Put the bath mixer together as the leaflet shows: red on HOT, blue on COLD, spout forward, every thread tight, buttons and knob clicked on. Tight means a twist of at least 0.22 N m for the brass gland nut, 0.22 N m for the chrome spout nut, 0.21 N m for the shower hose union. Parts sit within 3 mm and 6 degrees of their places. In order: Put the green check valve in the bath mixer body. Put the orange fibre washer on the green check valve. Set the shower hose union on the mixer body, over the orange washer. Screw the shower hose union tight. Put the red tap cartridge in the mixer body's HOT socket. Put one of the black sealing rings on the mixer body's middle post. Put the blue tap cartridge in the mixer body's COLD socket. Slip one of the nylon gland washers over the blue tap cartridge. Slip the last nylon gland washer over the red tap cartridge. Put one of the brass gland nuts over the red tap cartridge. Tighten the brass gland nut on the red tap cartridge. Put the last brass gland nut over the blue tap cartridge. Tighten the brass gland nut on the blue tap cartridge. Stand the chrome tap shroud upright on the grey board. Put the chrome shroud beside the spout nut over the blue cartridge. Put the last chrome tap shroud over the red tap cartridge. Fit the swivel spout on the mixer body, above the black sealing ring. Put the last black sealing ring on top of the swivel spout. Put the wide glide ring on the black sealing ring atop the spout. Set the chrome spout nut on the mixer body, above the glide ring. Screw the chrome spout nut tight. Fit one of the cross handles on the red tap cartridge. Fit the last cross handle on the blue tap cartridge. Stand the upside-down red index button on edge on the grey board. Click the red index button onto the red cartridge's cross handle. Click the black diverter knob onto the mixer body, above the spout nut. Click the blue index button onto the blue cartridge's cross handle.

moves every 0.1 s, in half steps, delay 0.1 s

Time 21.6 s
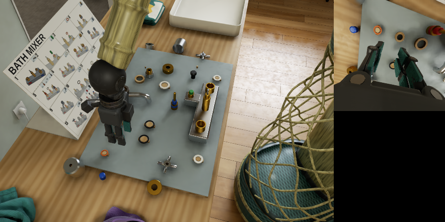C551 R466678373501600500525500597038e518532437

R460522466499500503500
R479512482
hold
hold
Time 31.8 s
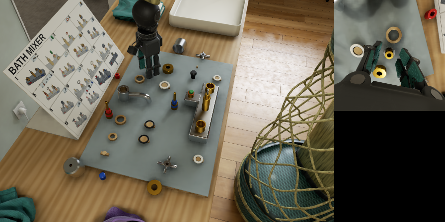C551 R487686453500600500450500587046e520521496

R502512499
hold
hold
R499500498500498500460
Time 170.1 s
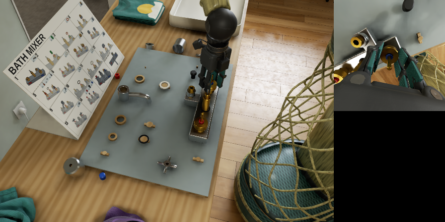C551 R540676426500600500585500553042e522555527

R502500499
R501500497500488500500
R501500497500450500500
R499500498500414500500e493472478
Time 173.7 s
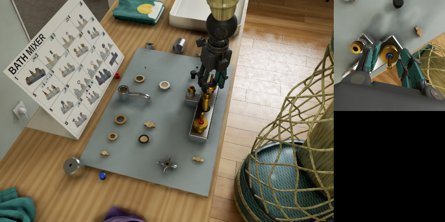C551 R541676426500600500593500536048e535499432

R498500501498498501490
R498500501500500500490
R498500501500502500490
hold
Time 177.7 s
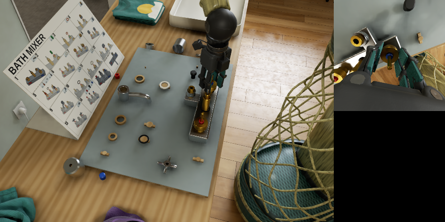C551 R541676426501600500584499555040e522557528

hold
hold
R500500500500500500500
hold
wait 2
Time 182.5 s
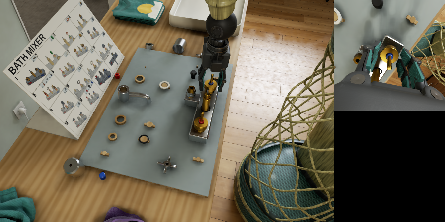C551 R541676426500600500600500505050e532499438

R500498500500450500460e505498490
R501500502500476500460
R501502502500492500460
R499502498500498500490
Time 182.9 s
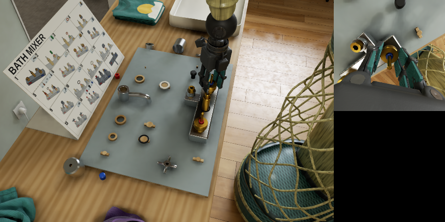C551 R541676427501600500592499539039e534498433

R499502498500500500490
R499502498500500500490
hold
hold
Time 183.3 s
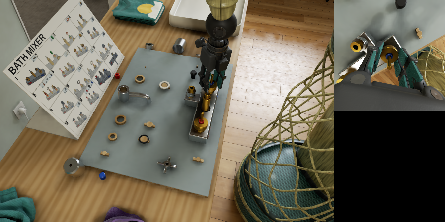C551 R541676427501600500592499540038e534498433

hold
R499502498500546500500
R499502498500590500500e483506541
R499502498500604500500
R499502498498606501500
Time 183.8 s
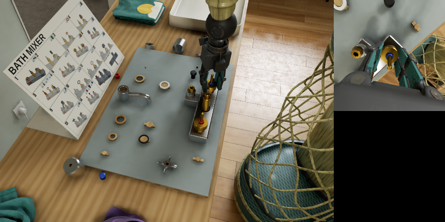C551 R541676427501600501600499508038e533499436

R501502497498606501500
R501502497498608501500
R502502499498606501500
R502502499498608501500
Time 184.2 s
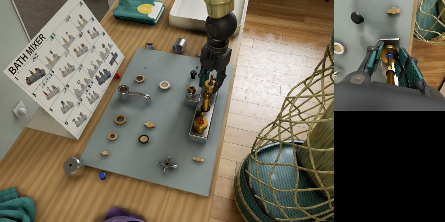C551 R541676427500600501576500436038e527502452

R502502499497606499500
R501502497497606499500
R501502497497608499500
R502502499497608499500e485556597
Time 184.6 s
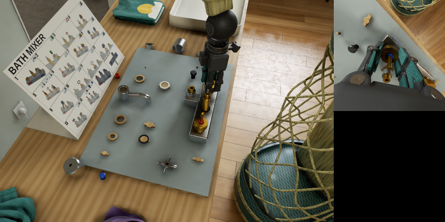C551 R541676426500600501508501400038e521511476

R502502499498606501500
R502502499498606501500e492554581
R502502499498606501500
R502502499498608501500e498552568
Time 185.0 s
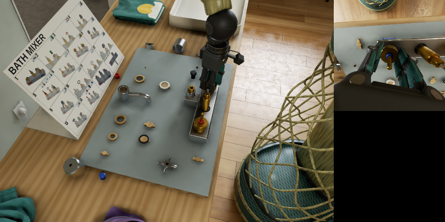C551 R541676426500600501435501424038e519521494

R502502499498606501500
R502502499498604501500e500550557
R502502499498606501500
R502502499498608501500e503548550
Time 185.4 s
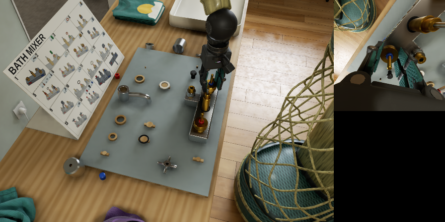C551 R541676426500600501400500493038e518531506

R502502499498606501500
R502502499498606501500e505546542
R502502499500606500500
R502502499500606500500e505544535
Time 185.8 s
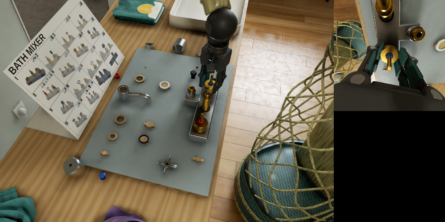C551 R541676426500600500425500567038e519541515

R502502499500606500500
R502502499500604500500e507542529
R502502499500594500500
R502502499500580500500
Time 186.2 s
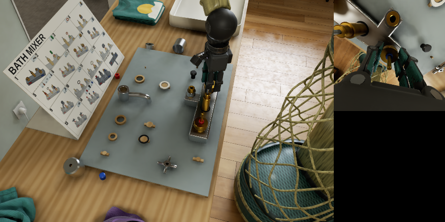C551 R540676426500600501494499600038e520549522

R502502499500562500500e504522514
R502502499500548500500
R502502499500536500500
R502502499500528500500
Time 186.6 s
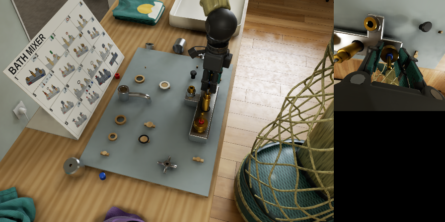C551 R540676426500600500541499591038e521553525

Re502510506
R502502499500506500500
hold
hold
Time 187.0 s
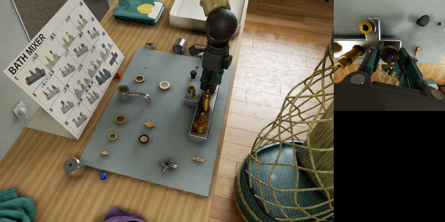C551 R540676426500600501551499586038e521554526

R502502499500506500500
R502502499500510500500
R502502499500510500500
R502502499500508500500
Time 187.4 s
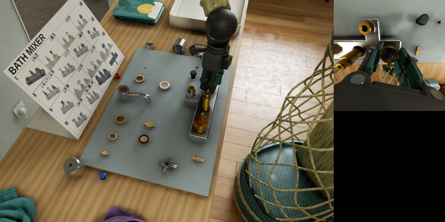C551 R540676426500600501554500584038e521555526

R502502499500506500500
hold
hold
R500500500500500500500
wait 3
R502500499500500500511
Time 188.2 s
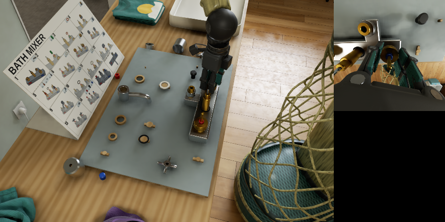C551 R540676426500600501556500583038e521555526

R502500499500502500500
R502502499499504498500
hold
R502500499500500500500
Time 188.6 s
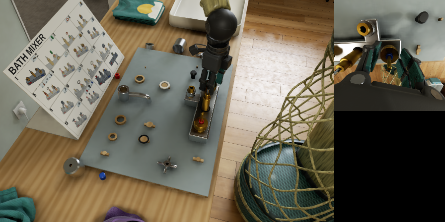C551 R541676426500600500557500582049e522555526

hold
hold
R500488500
R500476500
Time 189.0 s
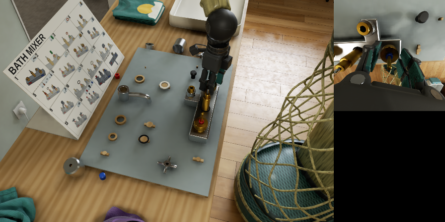C551 R541676426500600500557500582049e521555526

R502464499
R502456499
R500448500e513472520
R498444504500502500512e518476524
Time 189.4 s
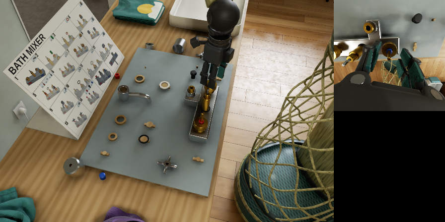C551 R541668426500600500557500582049e523550528

R493458523496510498500
R487478544491518496500
R489496557488526496500
R486504561485532495500
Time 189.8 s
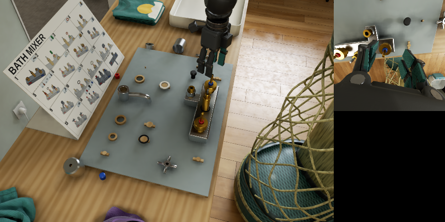C551 R539660433501600495565503576061e530547540

R484510565485534495500
R483514570483534496500e593542607
R482516576483532496500e603544607
R482516580484532494500e607544594
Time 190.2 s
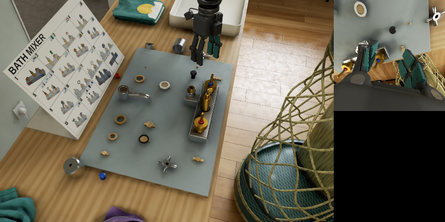C551 R535662447502598483582508557061e547554562

R481516578484534494500e610544584
R480516577485534495500e613546578
R480514577485534495500e608540566
R480516577485534495500
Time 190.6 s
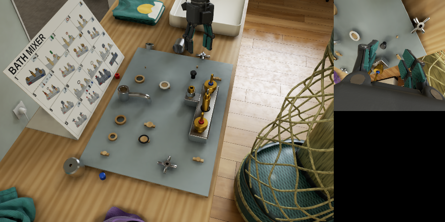C551 R530666465501595470594509533061e572564582

R480518577483532496500
R480516577483532496500
R480514577485534495500
R482516576485534495500
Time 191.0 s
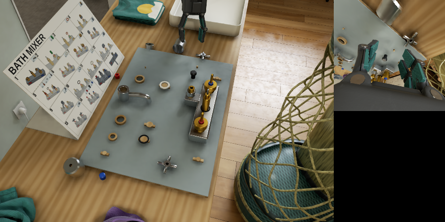C551 R526669482496591459599508507061e595572593

R481516571485534495500
R482518566485532495500
R484520560486532497500
R485524552486530497500
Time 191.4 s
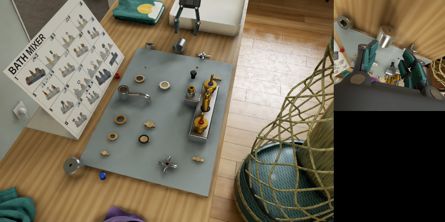C551 R521673498488586450598503482061e612578597

R490532540489522498500
R493536526494514499500
R497524514497508499500
hold
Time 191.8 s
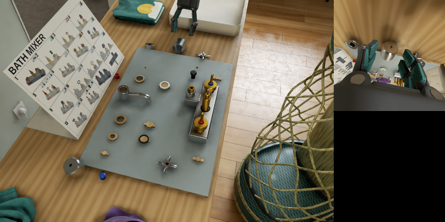C551 R519680505482582446594500467061e618580598

hold
hold
hold
hold
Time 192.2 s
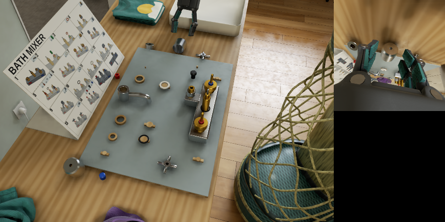C551 R519680506481582446594500467061e619580598

R501500497
R500498496
hold
hold
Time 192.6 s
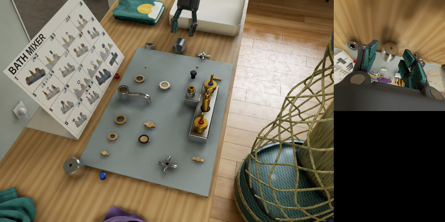C551 R519680505481582446594500467061e618580598

hold
R499508484
R497518469498500501500
R494520468
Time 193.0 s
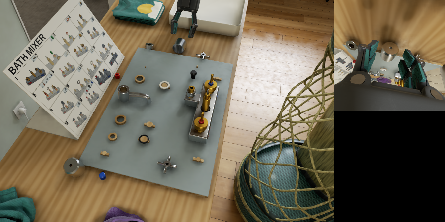C551 R519682503481582446594499467061e617579598

R495518477
R495516482
R499516487
R499510491
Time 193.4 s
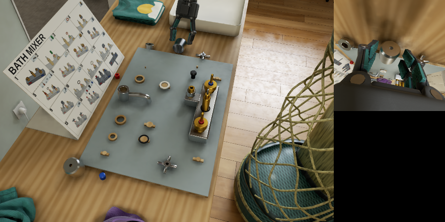C551 R518686498481582446594500467061e608577596

hold
hold
R500498500500498500460
R500500500500498500460
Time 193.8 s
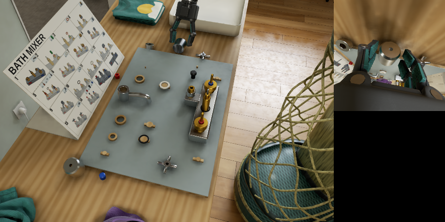C551 R518687498481582446594500467061e605576596

R499500498500500500460
R501500497500500500490
R502500499500500500490
R502500499500500500490
hold
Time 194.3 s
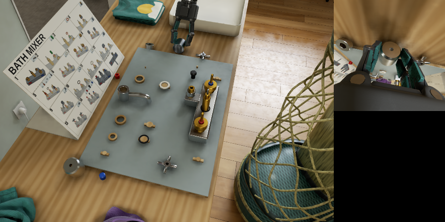C551 R517687498481582445594500467048e605576596

hold
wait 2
R501490497
R500480496503500501500
R492476491514494503500
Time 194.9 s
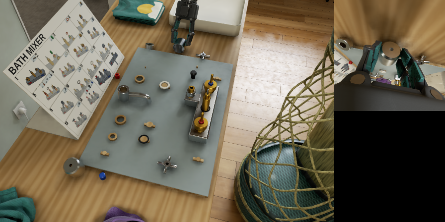C551 R518686497481582446594500467048e606576596

R488478484525486503500
R483484480532484506500
R484490482533484507500
R489492486532484506500
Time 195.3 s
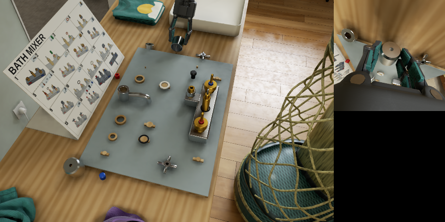C551 R515682495483590460597509477048e600574594

R492494491534484505500
R492496491534484505500
R490496488535484506500
R490494488532482506500
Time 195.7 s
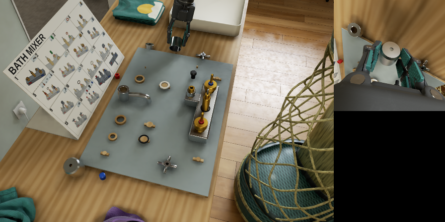C551 R513681493482597481598517493048e587569590

R493494488532482506500
R493496488534484505500
R490498488535484506500
R489498486535484506500
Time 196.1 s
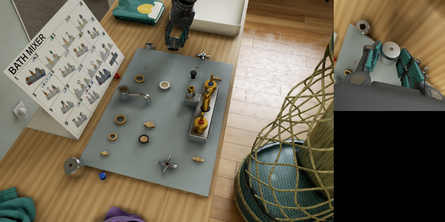C551 R510680490478598503597521510048e572564582

R489496486534484505500
R489496486534484505500
R490498488532484506500e429484441
R490500488532484506500e432490437
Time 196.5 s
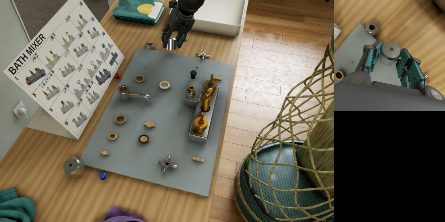C551 R508680488472593524594521527048e555559570

R490500488534484505500e430492431
R490500488534484505500
R490500488532484506500
R489502486533484507500
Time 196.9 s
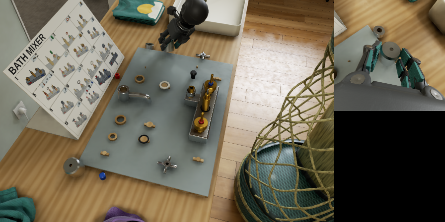C551 R505680485464584542589516543048e541557556

R487504482535484506500
R485508481534484505500
R484512479532484506500
R484516482532484506500
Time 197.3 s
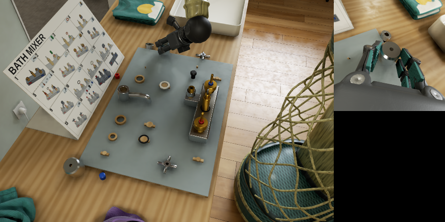C551 R502682482454569556582508557048e527557537

R488516484529486505500e459524420
R493508488518490503500e477516453
hold
hold
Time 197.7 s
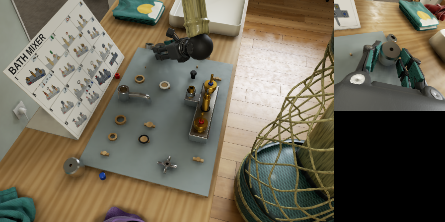C551 R499684479447557563576499565048e519560521

hold
hold
R499498498501500502500
R500500500
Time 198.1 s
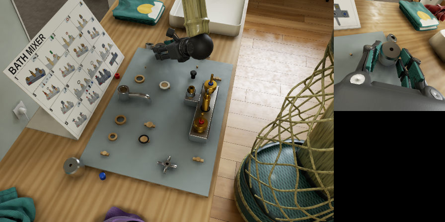C551 R499684479447558562576500565048e519560521

R502504499
R502506499
R500508500
R500508500
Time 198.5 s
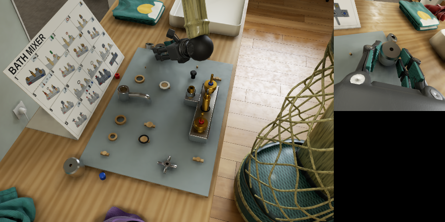C551 R499685479447557563576500565048e518561520

R502498499
hold
hold
hold
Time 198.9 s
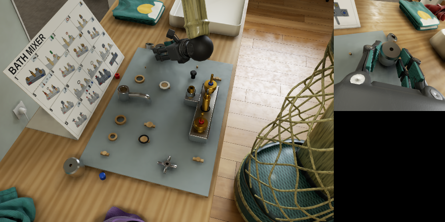C551 R499686479447557563576500565048e518561520

hold
hold
R500500500500500500513
hold
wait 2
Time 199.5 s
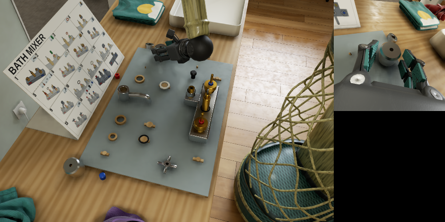C551 R499686479447557563576500565061e518561520

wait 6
R502484499
R502468499
R502452499
R500446500499500498504
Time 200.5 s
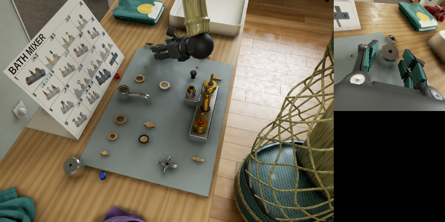C551 R499682479447557562576500565061e519559521

R498458501493494488500
R498478504486486478500
R496490505484482475500e543468572
R498492504483482473500
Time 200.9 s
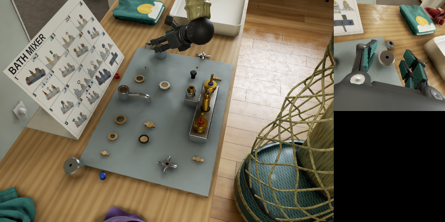C551 R499674480449565556572497569065e524549530

R497492502483482473500
R497492502481482474500
R497494502481482474500
R498496504483482473500
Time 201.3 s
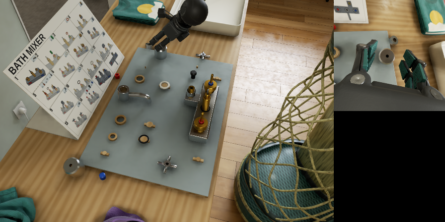C551 R498672480457581540561493579065e534544544

R498498504483482473500
R497500502483482473500
R497500502482482471500
R498500504480482472500
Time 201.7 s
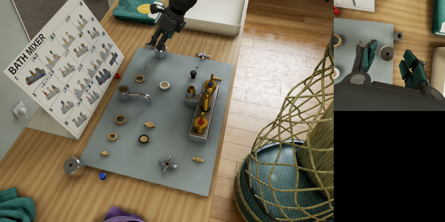C551 R498672481470592524548492588065e543541555

R498502504481484474500
R498506504483484473500e518510522
R497508502483482473500
R497510502484482475500
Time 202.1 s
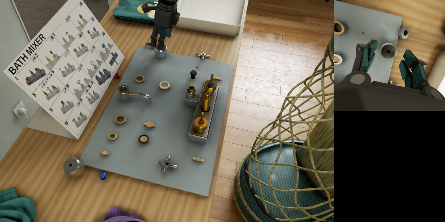C551 R497673482488599508534496594065e548541561

R498506501489490486500
hold
hold
hold
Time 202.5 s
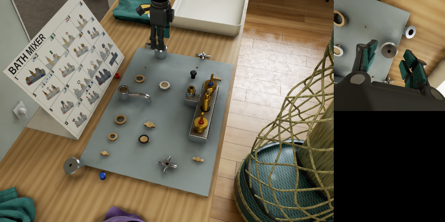C551 R497674482499600500526501596065e549543562

R502516499502498499500
R502532499
R501542497
R501540497
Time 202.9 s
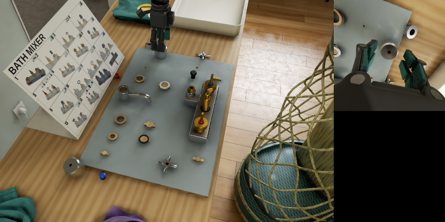C551 R497678482500600500526500597065e547544560

R502534499e487518491
R502522499
R500512500
hold
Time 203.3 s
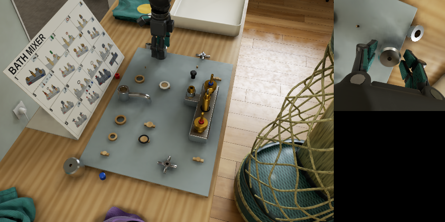C551 R497685482500600500526500597065e544547558

hold
R502498499500500500460
R503498501500500500460
R502498499500500500460
